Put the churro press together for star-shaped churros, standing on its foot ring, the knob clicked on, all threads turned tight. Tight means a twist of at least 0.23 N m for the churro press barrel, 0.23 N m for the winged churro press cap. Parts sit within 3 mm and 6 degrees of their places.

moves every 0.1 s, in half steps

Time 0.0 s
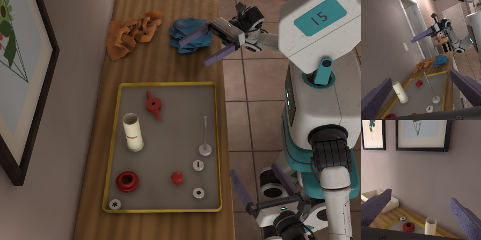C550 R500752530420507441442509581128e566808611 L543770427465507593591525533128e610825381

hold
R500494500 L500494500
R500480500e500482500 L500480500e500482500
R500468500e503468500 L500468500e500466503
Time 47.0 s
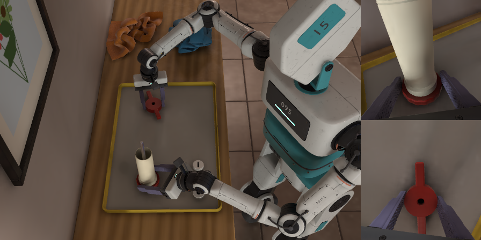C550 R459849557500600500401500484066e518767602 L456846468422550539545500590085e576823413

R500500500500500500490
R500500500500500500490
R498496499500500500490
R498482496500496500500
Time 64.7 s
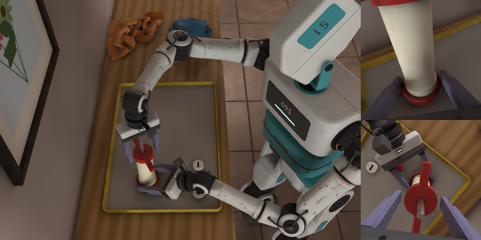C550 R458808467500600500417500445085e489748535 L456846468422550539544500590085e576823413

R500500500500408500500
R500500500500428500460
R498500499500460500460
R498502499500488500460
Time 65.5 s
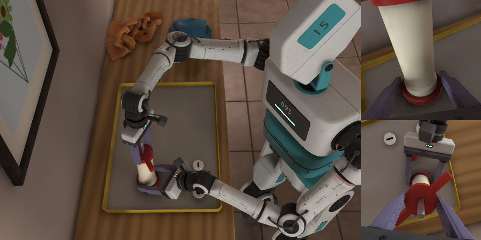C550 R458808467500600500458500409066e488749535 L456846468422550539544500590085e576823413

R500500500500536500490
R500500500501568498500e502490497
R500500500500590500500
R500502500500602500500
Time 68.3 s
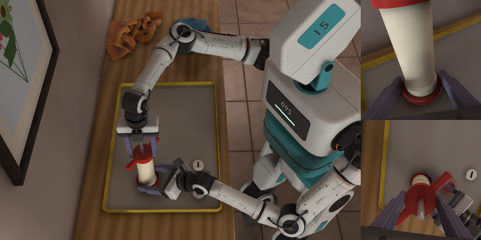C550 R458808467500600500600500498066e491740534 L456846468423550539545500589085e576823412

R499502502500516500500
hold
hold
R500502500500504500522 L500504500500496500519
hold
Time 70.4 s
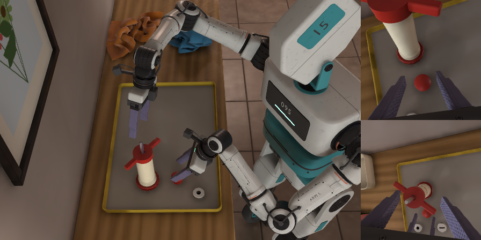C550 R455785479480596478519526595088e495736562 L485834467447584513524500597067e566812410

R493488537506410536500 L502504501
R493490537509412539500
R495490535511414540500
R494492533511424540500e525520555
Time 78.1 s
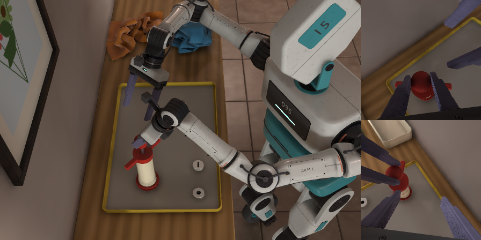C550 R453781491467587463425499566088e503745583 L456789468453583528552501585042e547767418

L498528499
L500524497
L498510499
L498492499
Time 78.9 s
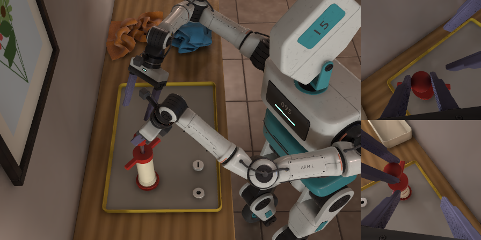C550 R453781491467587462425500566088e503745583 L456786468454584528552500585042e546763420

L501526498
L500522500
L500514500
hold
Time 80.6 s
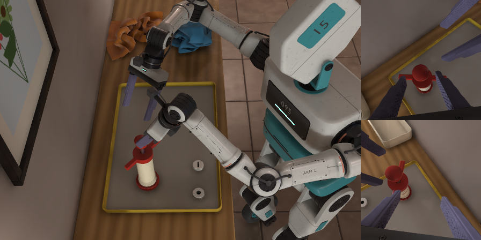C550 R453781491467587462425500566088e503745583 L464778463454584528552500585064e548764413

L562454461
L555464468498500499500
L541476477
L523488489
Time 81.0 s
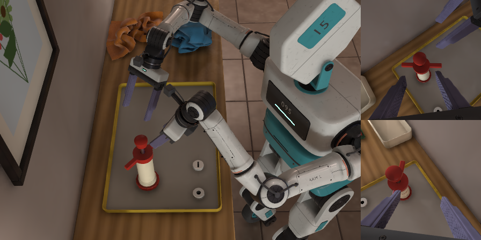C550 R453781491467587462425500566088e503745583 L476769456454584528552500586064e551763404

hold
hold
hold
L500500500
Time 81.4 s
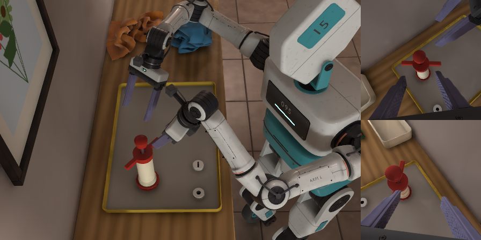C550 R453781491467587463425500566088e503745583 L476769456454585528552500586064e551763404

hold
hold
hold
hold
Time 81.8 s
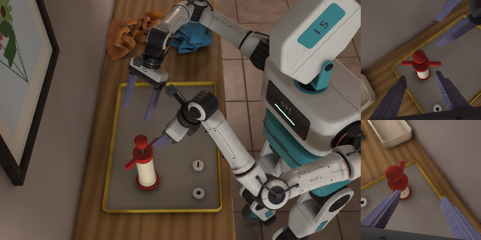C550 R453781491467587463425500566088e503745583 L476769456454585528552500585064e551763404

hold
hold
hold
hold
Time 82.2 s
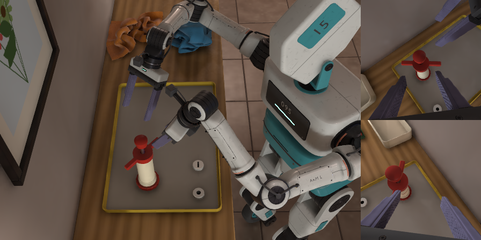C550 R453781491467587463425500566088e503745583 L476769456454585528552500586064e551763404

done
